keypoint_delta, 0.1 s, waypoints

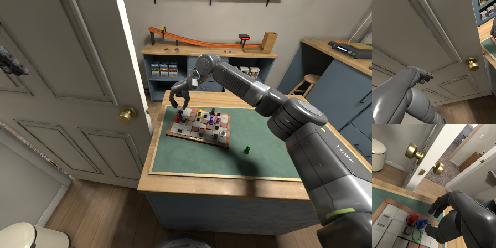R -22 380 502, 0 100 0, -93 0 37, 24, tips 15 27 125, 24 66 125, 6 66 126, -10 41 62, -22 40 56. L -372 140 256, 0 100 0, 14 0 -99, 96, tips 15 12 123, 21 -106 124, 4 -106 125, -13 -107 122, -28 -104 102. Base. Camera 1330, 1 70 71, 100 -1 0

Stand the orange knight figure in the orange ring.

R520490502504500499495500501t500500500i500500500m500500500r500500502l500500502 L500500501499500498499501498 B500500500
